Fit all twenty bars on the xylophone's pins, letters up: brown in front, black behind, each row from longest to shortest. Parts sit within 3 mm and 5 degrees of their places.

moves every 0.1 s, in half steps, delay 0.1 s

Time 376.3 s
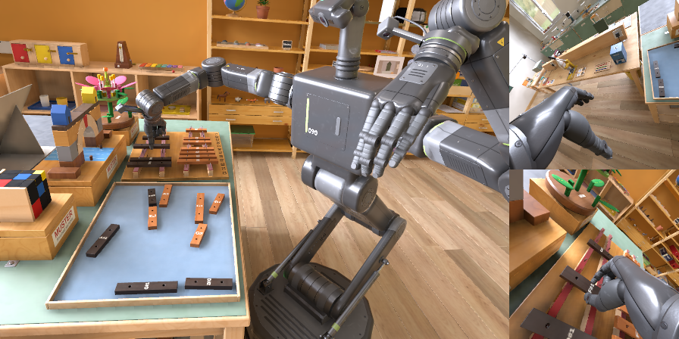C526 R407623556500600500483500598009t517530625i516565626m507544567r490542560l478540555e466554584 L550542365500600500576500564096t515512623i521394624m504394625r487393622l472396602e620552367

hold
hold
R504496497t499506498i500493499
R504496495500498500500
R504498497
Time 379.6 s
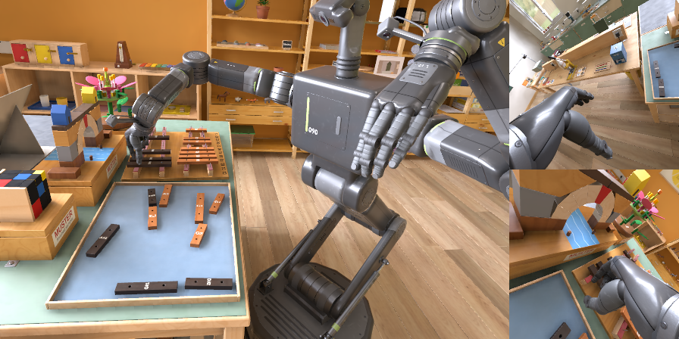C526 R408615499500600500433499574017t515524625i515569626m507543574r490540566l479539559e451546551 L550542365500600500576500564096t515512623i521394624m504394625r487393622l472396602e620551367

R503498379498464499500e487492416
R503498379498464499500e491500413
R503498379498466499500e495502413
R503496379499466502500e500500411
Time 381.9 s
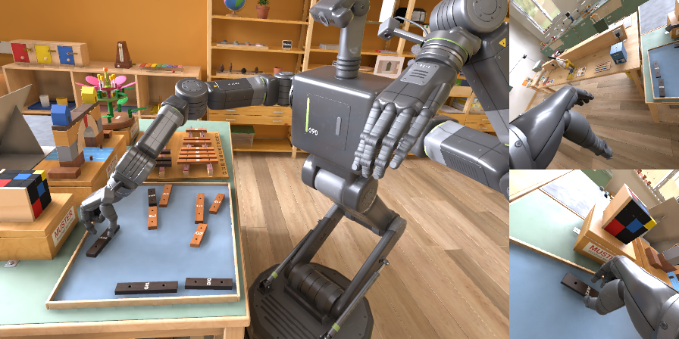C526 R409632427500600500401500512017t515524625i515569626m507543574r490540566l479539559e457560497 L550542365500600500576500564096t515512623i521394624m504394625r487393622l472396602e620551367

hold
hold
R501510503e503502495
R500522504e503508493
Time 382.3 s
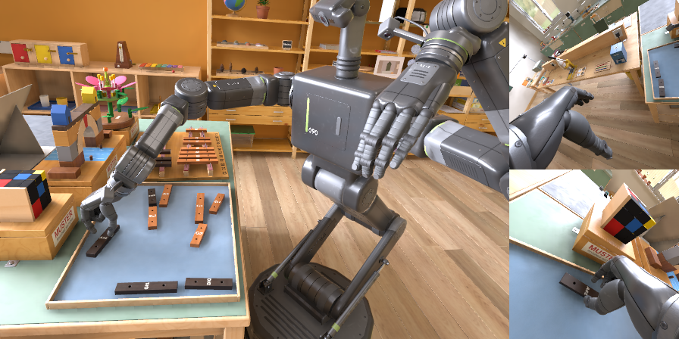C526 R409632427500600500401500512017t515524625i515569626m507543574r490540566l479539559e457560497 L550542365500600500576500564096t515512623i521394624m504394625r487393622l472396602e620551367

R500528504
R500522504
R501512503
hold
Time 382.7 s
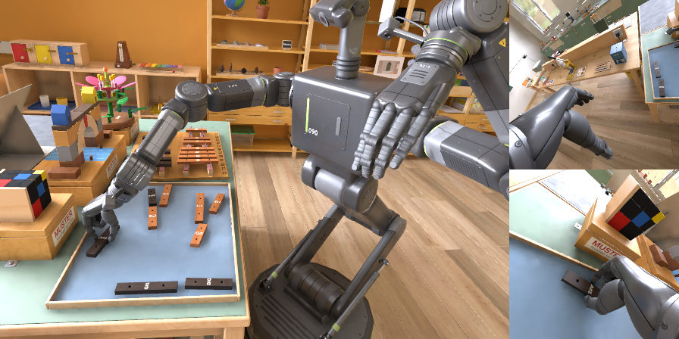C526 R409637428500600500401500512017t515524625i515569626m507543574r490540566l479539559e457562496 L550542365500600500576500564096t515512623i521394624m504394625r487393622l472396602e620551367

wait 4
R502500501
hold
Ri500499500
Rt500500499
Ri500499499
Ri500498499
Rt500504500i500494500
Ri500496500
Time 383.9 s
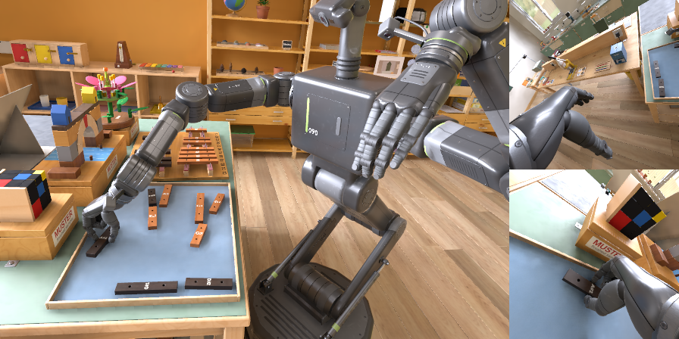C526 R409637427499600500401499512016t515525624i515569625m507543574r490540566l479539559e457562496 L550542365500600500576500564096t515512623i521394624m504394625r487393622l472396602e620551367

Ri500496500
Rt500503500i501494500
Rt500503500
Rt500499500i500499500
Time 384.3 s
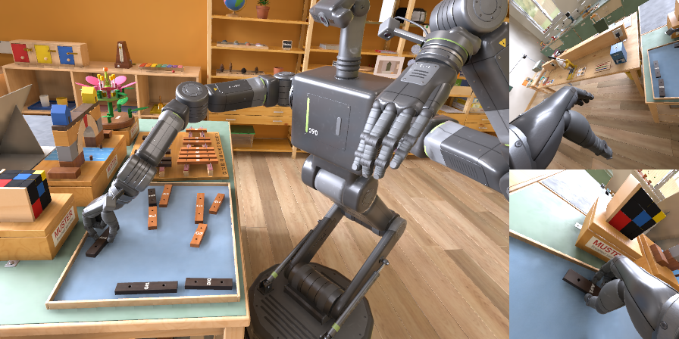C526 R409637427499600500401499512011t515528624i515565626m507543574r490540566l479539559e457562496 L550542365500600500576500564096t515512623i521394624m504394625r487393622l472396602e620551367

Rt500504499i501495498m500500499r500500499l500500499
Rm500500497r500500497l500500497
R501494503t500506499i500494499
R501482503i500495499m500500497r500500497
R499460502m500500497r500500497l501501498
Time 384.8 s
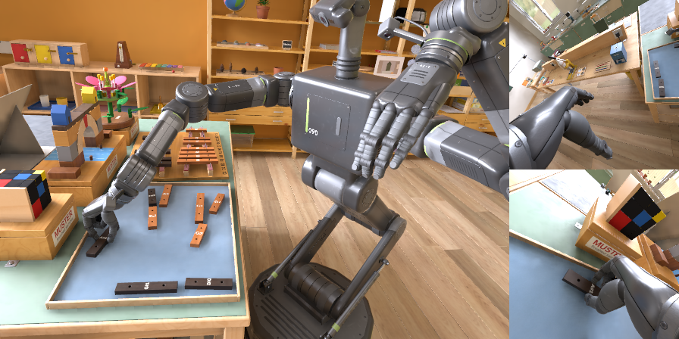C526 R409637427500600500401500512010t515529624i515564626m507543571r491540563l478539557e457562496 L550543365500600500576500564096t515512623i521394624m504394625r487393622l472396602e620551367

R499436502
R498420504m500500498r499501498l500501498
R500416504e496454509
R499426502e499458506
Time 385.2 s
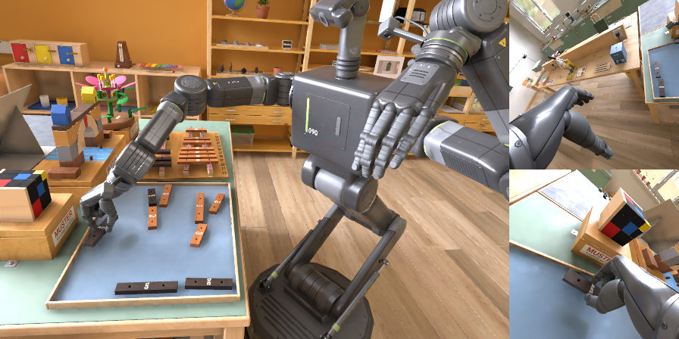C526 R409625428499600500401499512010t515529624i515564626m507543568r490541561l479540555e456554499 L550542365500600500576500564096t515512623i521394624m504394625r487393622l472396602e620551367

R499444502e500470504
R501470503501500498500e500486500
hold
hold
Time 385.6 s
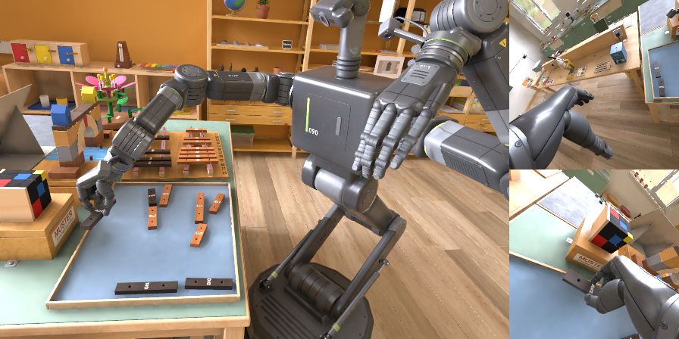C526 R409615427500600500401500512010t515529624i515564626m507543568r490541560l478540554e456550499 L550543365500600500576500564096t515512623i521394624m504394625r487393622l472396602e620551367

hold
hold
B498496500
B492486500
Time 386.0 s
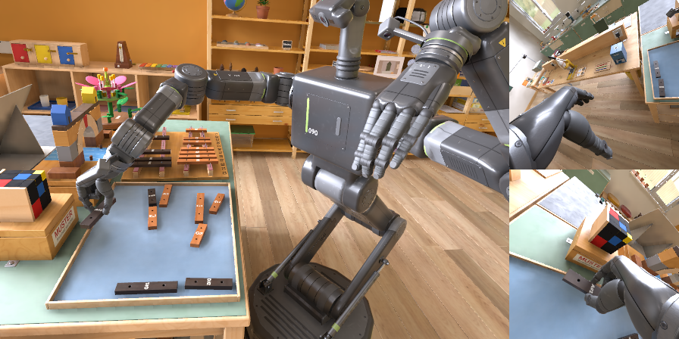C526 R409615428500600500401500512010t515529624i515564626m507543568r490541560l478540554e456550500 L550543365500600500577500564096t515512623i521394624m504394625r487393622l472396602e620551368

B484472500
B478460500
R498494514 B474453500
B474453500
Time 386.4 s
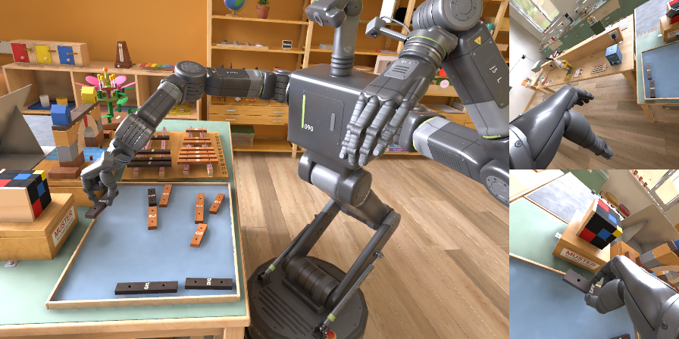C526 R405615445500600500401500512010t515529624i515564626m507543568r490541560l478540554e452549517 L547542382500600500577500564096t515512623i521394624m504394625r487393622l472396602e616551384

B478460500
B485474500
B494489500
hold
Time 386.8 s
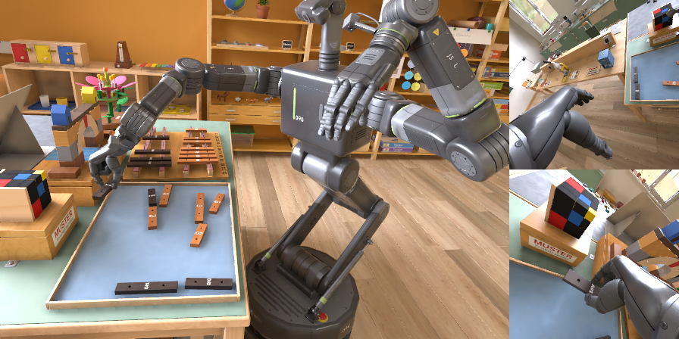C526 R403615459500600500401500512010t515529624i515564626m507543568r490541560l478540554e450550530 L544542397500600500577500564096t515512623i521394624m504394625r487393622l472396602e614552398

hold
hold
hold
hold
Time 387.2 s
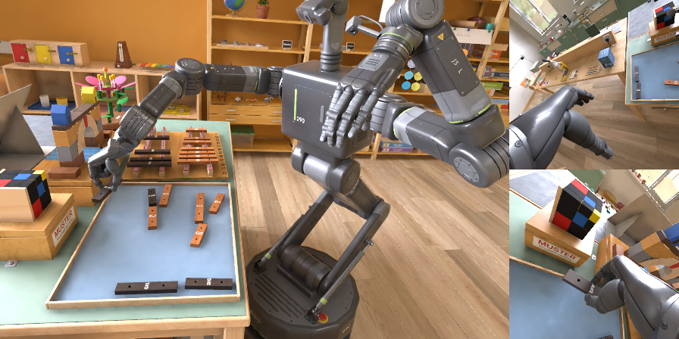C526 R403615457500600500401500512010t515529624i515564626m507543568r490541560l478540554e450550529 L544543394500600501576500564096t515512623i521394624m504394625r487393622l472396602e614551397

hold
hold
hold
hold
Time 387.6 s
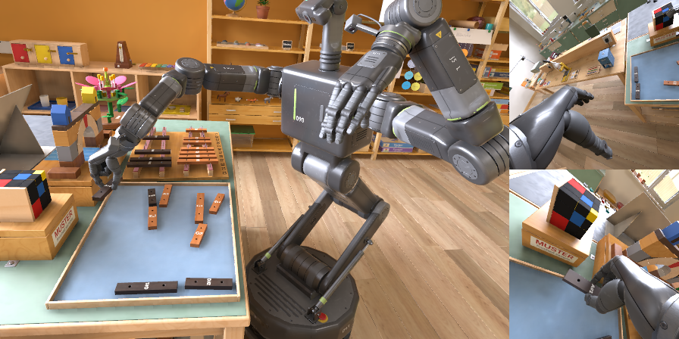C526 R403615457500600500401500512010t515529624i515564626m507543568r490541560l478540554e450550529 L544542395500600500576500564096t515512623i521394624m504394625r487393622l472396602e614551397

hold
R498496513500496500500
R494496522500490500500
R487496540500482500500
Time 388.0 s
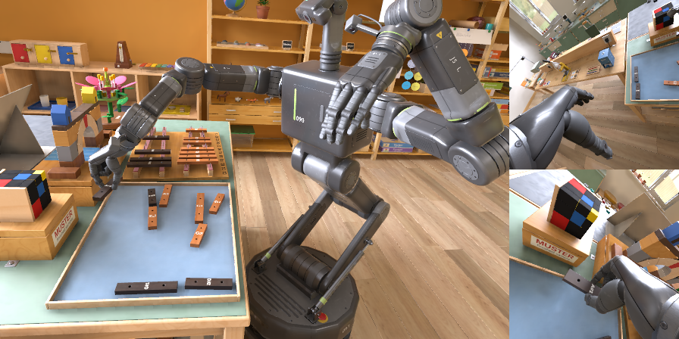C526 R402615459500600500400500510010t515529624i515564626m507543568r490541560l478540554e449549532 L544542395500600500576500564096t515512623i521394624m504394625r487393622l472396602e614551397

R482498560498474499500
R478498578498466499500
R476498586500460500500e478492611
R477496589500458500500e487490616
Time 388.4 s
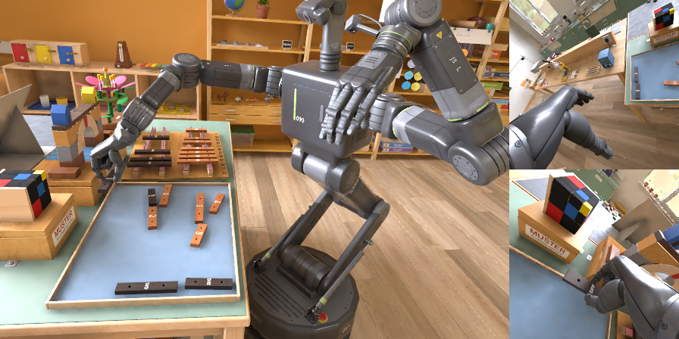C526 R398615473500600500401500488010t515529624i515564626m507543568r490541560l478540554e444548551 L544542395500600500577500564096t515512623i521394624m504394625r487393622l472396602e614551397

R478498592500456500500e494494615
R481496591498458499500
R482498593500458500500t501506499m500501499r500501499
R486498593498458499500
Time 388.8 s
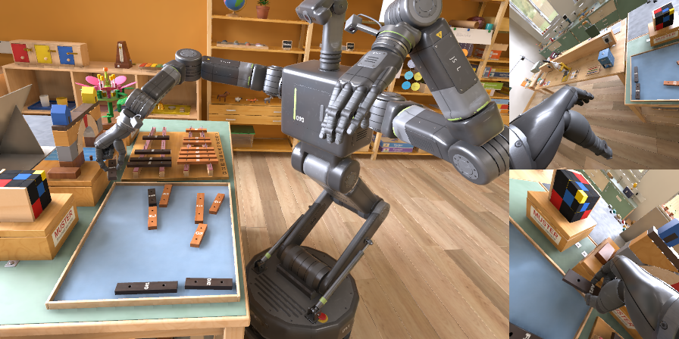C526 R394615491500600500409500459010t515529624i515564626m507544568r490541560l478540554e444548573 L544542395500600500576500564096t515512623i521394624m504394625r487393622l472396602e614551397

R489498592500456500500
R492498591500458500500
R495496593500458500500
R500496593500458500500
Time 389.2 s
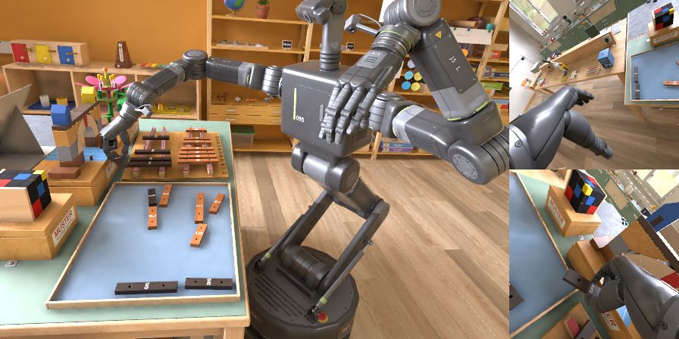C526 R393615509500600500424500435010t516529624i515564626m507544567r490542560l478540554e448550592 L544542395500600500576500564096t515512623i521394624m504394625r487393622l472396602e614551397

R503498595500456500500
R505498596500456500500
R508498595500456500500
R512498595501456498500
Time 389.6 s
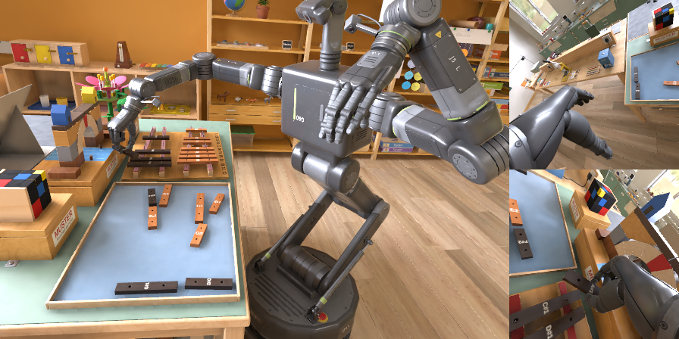C526 R393615528500600500446500416010t516529624i515564626m507544567r490542560l478540554e455554607 L544542395500600500576500564096t515512623i521394624m504394625r487393622l472396602e614551397

R517498595500456500500
R519496594500456500500
R520496596500456500500
R523498595500456500500
